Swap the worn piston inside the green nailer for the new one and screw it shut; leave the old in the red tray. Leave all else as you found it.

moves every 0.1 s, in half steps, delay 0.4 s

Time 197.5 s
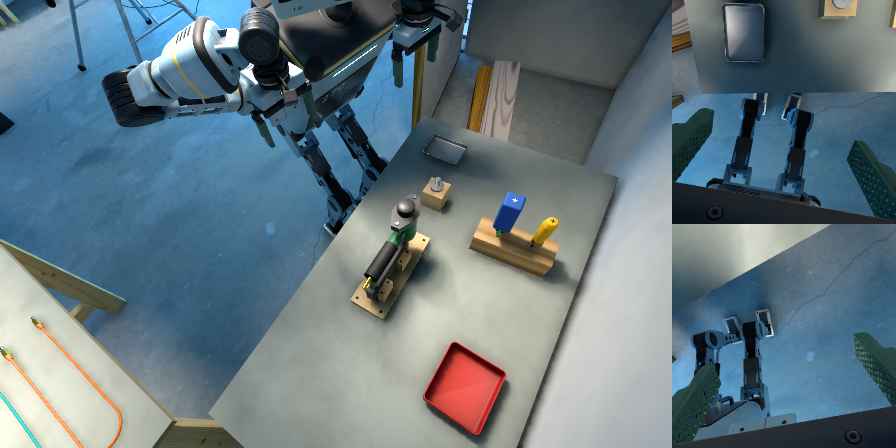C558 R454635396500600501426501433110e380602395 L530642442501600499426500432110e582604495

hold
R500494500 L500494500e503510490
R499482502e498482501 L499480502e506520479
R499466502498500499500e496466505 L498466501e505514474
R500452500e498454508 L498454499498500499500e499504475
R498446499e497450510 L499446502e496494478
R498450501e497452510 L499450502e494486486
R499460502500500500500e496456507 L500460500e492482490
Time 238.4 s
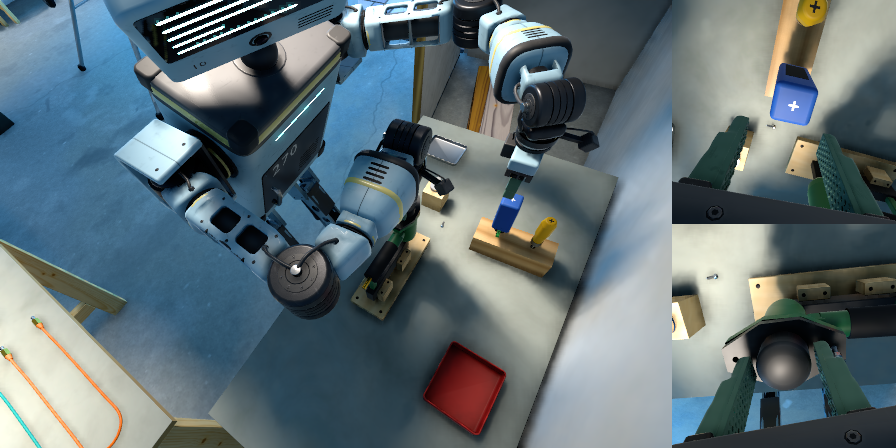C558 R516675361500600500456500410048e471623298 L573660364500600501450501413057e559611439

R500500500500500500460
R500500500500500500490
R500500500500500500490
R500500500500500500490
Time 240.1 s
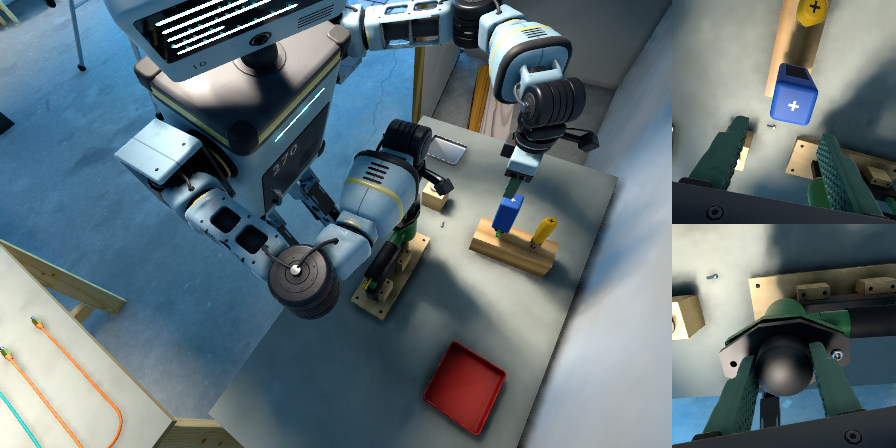C558 R516673361500600500456500410041e471621298 L573660364500600501450501413057e559611439

R501448498 L475528532500504500500
R504424495 L462542550500506500500
R508420486 L453552560500506500500
R524474465 L447558566499508502500
R538538444 L444558568499508502500
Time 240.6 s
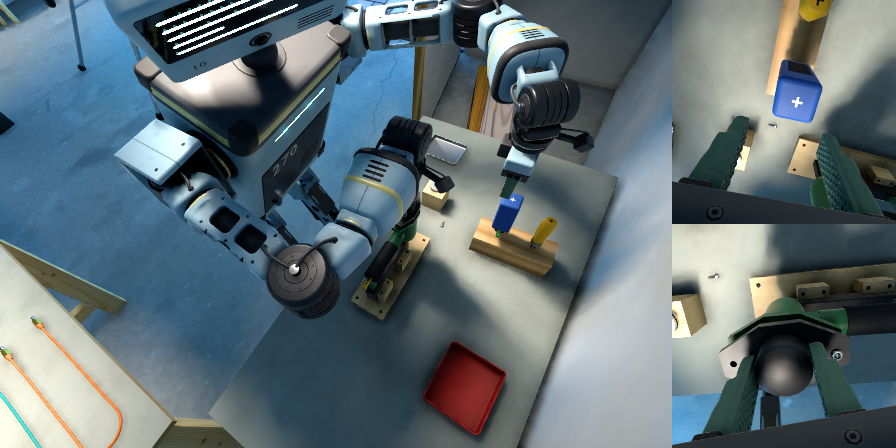C558 R517667360500600500456500410041e471619298 L570663368501600501449501414057e560612443

R543576435500500500500 L444560568500508500500
R543580433 L444558568500508500500
R542578437 L447556564499508502500e495520557
R542580439 L450554563499508502500e493518550
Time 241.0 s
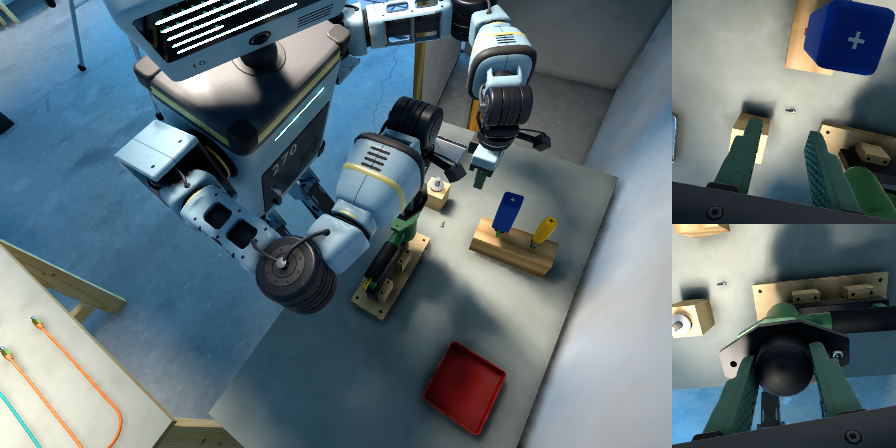C558 R521662353500600500456500410041e469616296 L559675382501600500444500417036e562618457

R542580439 L462542550
R539584440 L472530534501504502500
R535588447 L485514517
R531592457
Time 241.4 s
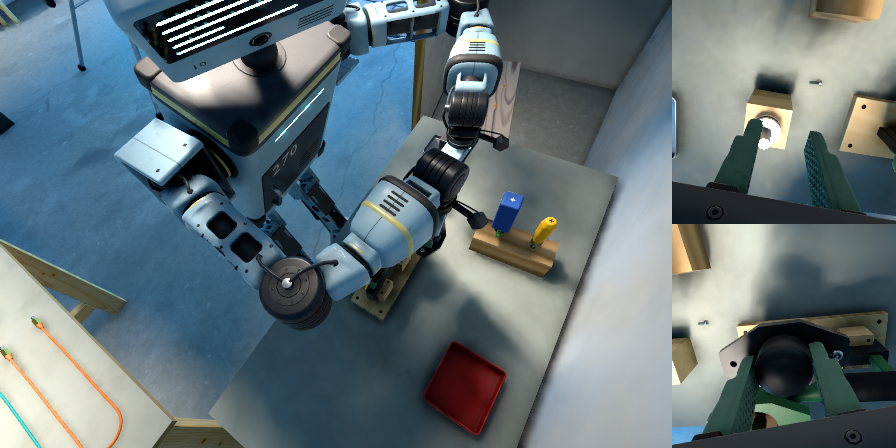C558 R531682337500600500456500410041e467626294 L546689397501600499439500421036e561623470

R524598467
R517602478
R509594488
R505576497
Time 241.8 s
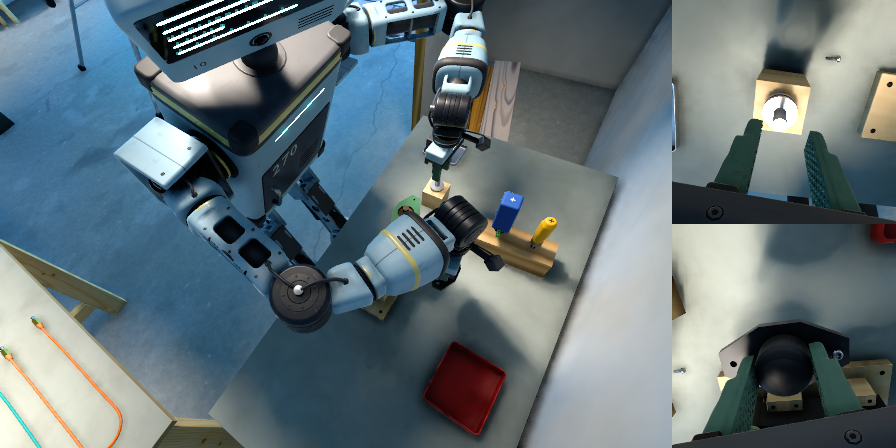C558 R538699327499600500456500410041e468635296 L543692400500600500437500422036e560625474

R504552501
R502532501
hold
R498504501501500498510 L500502500
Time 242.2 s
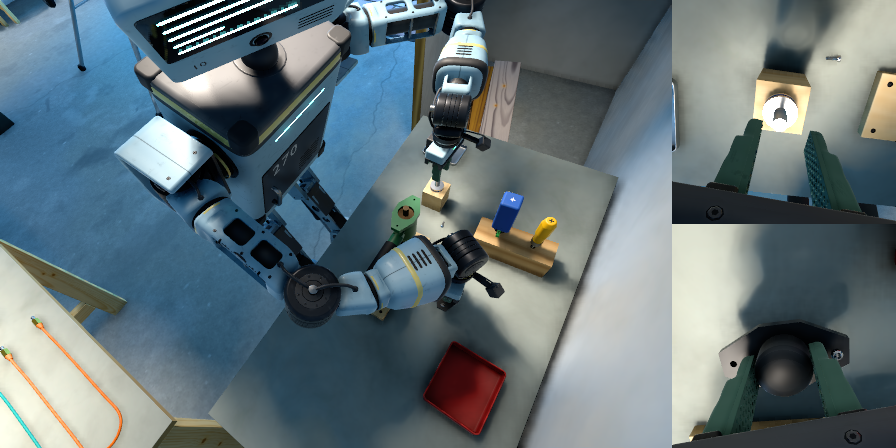C558 R540719324500600500456500410041e469645301 L543692400500600500437500422036e560625474

R500500500501500498507
hold
hold
hold
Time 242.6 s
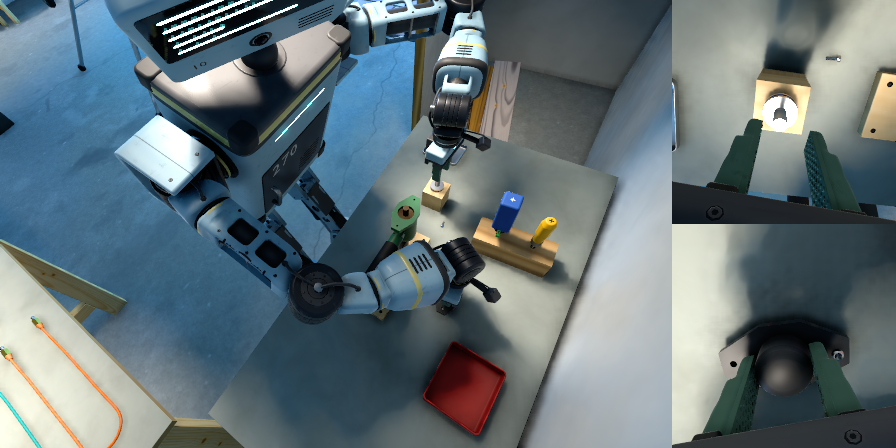C558 R540724324500600500456500410048e469647302 L543692400500600500437500422036e560625474

hold
R499478502
R499452502
R497428503
R491414510
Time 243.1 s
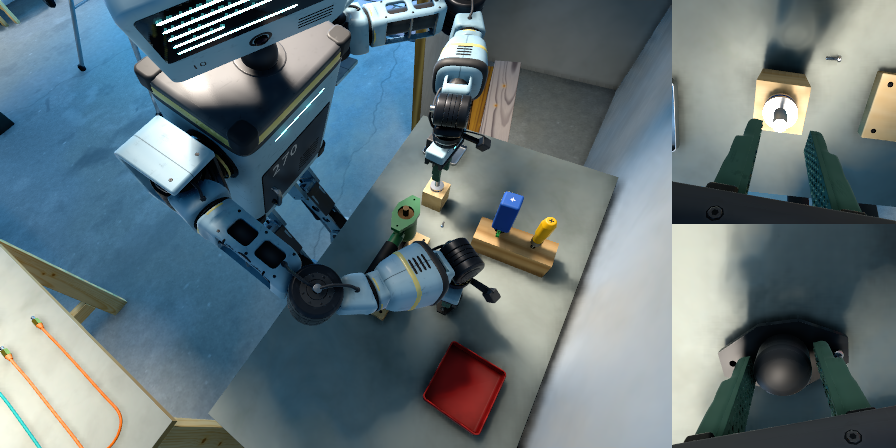C558 R540724324501600500456500410048e469647302 L543692400500600500437500422036e560625474

R484408521499502502500
R477408531499502502496
R470416542e498452485
R464424555501502502496
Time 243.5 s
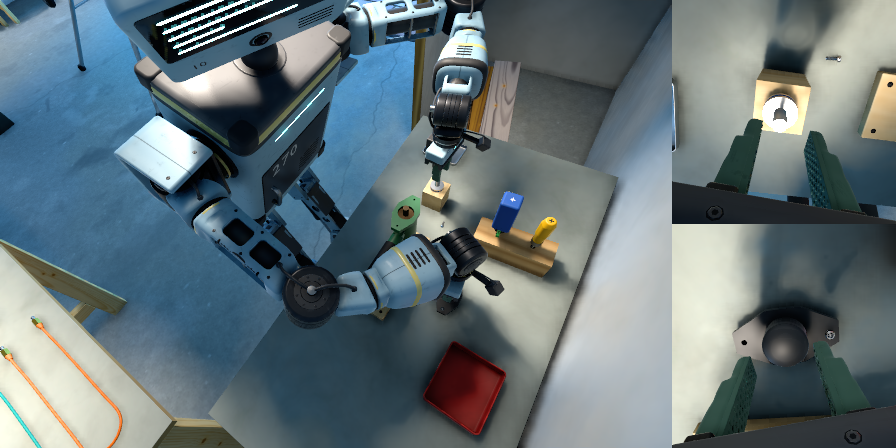C558 R539709325501600500456501410048e468640298 L543692400500600500437500422036e560625474

R458432561
R457438567500502500500
R454442568500502500500
R454442568499502502495
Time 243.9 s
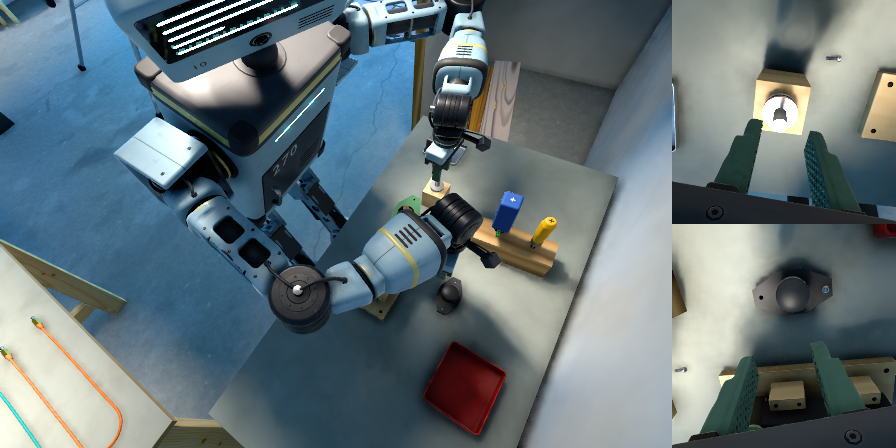C558 R532688336500600500454500411042e467630294 L543692400500600500437500422036e560626474

R457446565501502502500
R460448562501502502500
R468460549
R478472535
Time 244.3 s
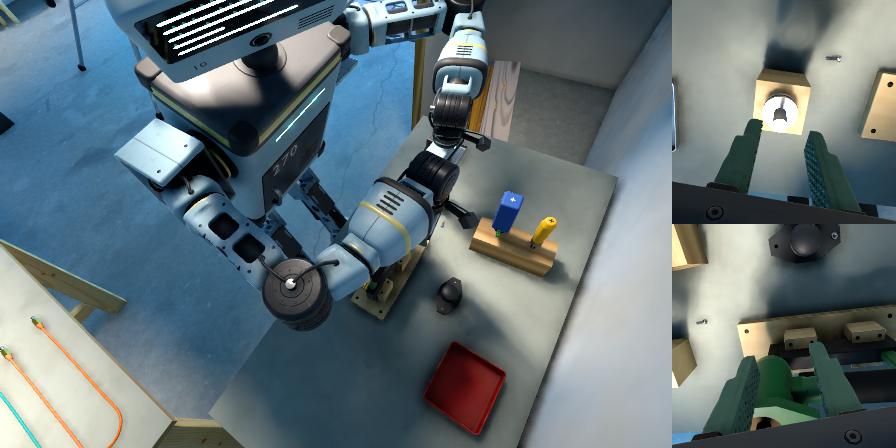C558 R524677349500600499453500412037e468624295 L543692400500600500437500422036e560626474

R489488518
hold
R501500498500502500500
hold
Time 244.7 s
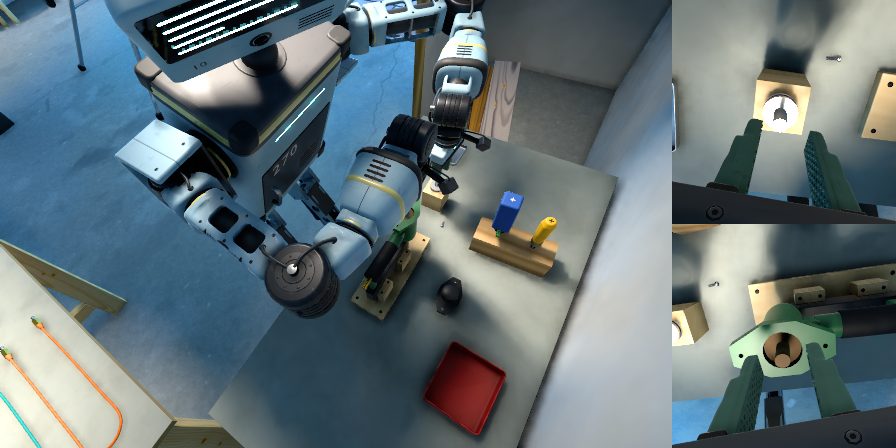C558 R517668360500600500452500412037e471619298 L543692400500600500437500422036e560626474

R500500500500500500500
R500504500
R500520500
R500538500
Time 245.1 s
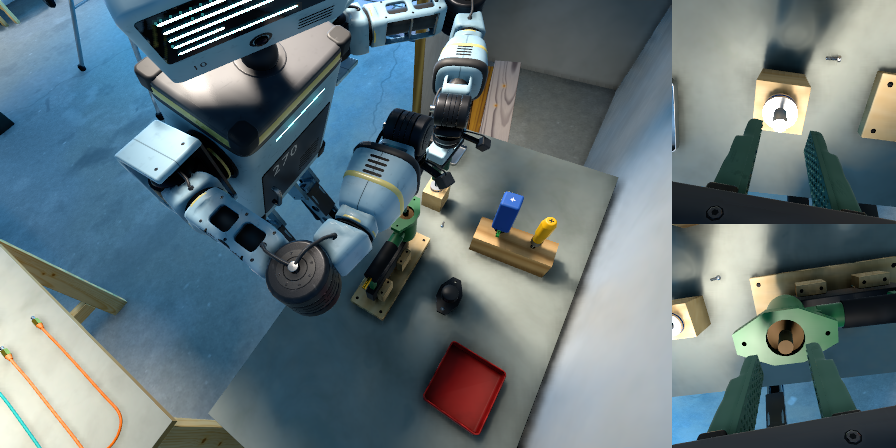C558 R517667361500600500452500412037e471619298 L543692400500600500437500422036e560626474

R500544500
R501540498
R499524498
R498508499
